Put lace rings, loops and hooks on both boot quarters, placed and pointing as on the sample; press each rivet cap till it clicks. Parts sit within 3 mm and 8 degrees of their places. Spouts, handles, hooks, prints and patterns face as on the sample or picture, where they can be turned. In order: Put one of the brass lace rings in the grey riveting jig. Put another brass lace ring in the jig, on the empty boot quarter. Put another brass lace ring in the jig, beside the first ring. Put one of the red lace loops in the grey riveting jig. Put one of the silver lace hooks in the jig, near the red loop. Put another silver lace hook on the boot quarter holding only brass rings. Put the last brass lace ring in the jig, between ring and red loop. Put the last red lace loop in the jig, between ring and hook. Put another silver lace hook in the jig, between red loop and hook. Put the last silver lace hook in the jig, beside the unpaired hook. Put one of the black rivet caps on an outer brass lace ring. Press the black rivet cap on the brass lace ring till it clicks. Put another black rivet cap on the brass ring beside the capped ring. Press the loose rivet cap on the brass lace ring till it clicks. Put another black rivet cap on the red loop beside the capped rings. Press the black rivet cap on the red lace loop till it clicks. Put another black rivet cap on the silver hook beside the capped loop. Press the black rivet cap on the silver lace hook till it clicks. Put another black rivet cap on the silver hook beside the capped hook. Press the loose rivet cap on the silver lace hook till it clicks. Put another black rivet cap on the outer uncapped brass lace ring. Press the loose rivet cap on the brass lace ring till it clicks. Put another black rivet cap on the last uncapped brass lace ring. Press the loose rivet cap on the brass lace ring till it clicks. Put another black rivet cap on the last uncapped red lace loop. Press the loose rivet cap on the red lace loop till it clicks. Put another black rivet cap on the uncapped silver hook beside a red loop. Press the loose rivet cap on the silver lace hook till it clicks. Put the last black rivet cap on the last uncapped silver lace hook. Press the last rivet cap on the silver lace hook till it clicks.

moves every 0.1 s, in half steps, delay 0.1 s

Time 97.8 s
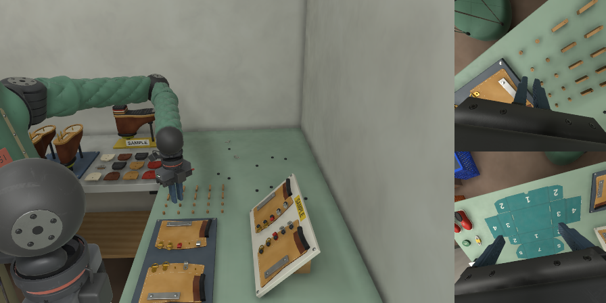C525 R452599313500600500500500600110e338539257 L447662499500600500568500573013e410596618

L499474625500438500500
L499470625502438501500
L499474625502438501500
L499482629500438500500
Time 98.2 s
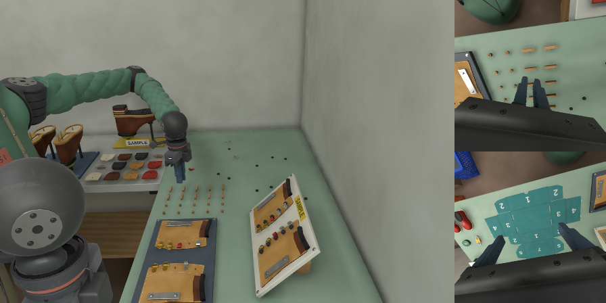C525 R452598313500600500500500600110e338539257 L448658525500600500529500596013e385589633

L499490629500438500500
L499494629500436500500
L499498629500438500500
L499500622501444498500
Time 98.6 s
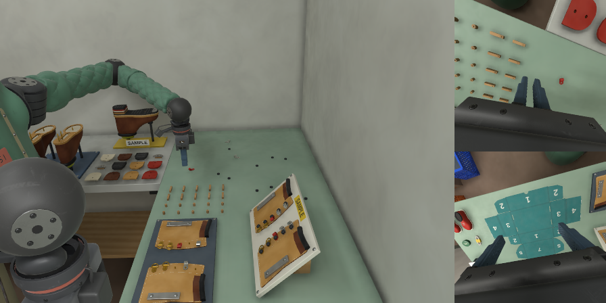C525 R452598313500600500500500600110e339539257 L448655552499600500483500599013e361583641

L498506612501450498500
L499530577500468500500
L499554539
L500558512
